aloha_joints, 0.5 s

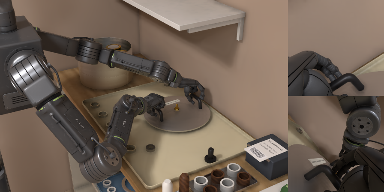R joints 24 36 -53 113 -12 -44 52, 537 -71 55, 54 14 -83, 76 35 55, 28, tips 13 19 104, 19 58 105, 5 59 105, -8 34 55, -18 33 51. L joints 66 -3 -80 41 22 -36 73, 717 -69 51, 27 -25 -93, -96 0 -28, 28, tips 13 -19 104, 20 -59 105, 5 -60 105, -9 -34 55, -18 -33 50. Torso joints 792. Base. Camera -54 -1216 832, 37 79 -49, 90 -44 -3
[1.157, -0.055, -1.402, 0.708, 0.388, -0.636, 1.277, 0.35, 0.013, -0.019, 0.104, 0.020, -0.059, 0.105, 0.005, -0.060, 0.105, -0.009, -0.034, 0.055, -0.018, -0.033, 0.050, 0.417, 0.629, -0.926, 1.972, -0.213, -0.772, 0.903, 0.34, 0.013, 0.019, 0.104, 0.019, 0.058, 0.105, 0.005, 0.059, 0.105, -0.008, 0.034, 0.055, -0.018, 0.033, 0.051, 0.792, 0.000, 0.000, 0.000]

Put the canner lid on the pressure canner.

[1.157, -0.055, -1.403, 0.707, 0.388, -0.635, 1.278, 0.19, 0.013, -0.025, 0.104, 0.020, -0.050, 0.105, 0.005, -0.053, 0.105, -0.009, -0.034, 0.055, -0.018, -0.032, 0.050, 0.416, 0.629, -0.926, 1.972, -0.214, -0.772, 0.903, 0.16, 0.013, 0.026, 0.104, 0.020, 0.051, 0.105, 0.005, 0.050, 0.105, -0.008, 0.034, 0.055, -0.018, 0.033, 0.050, 0.792, 0.000, 0.000, 0.000]
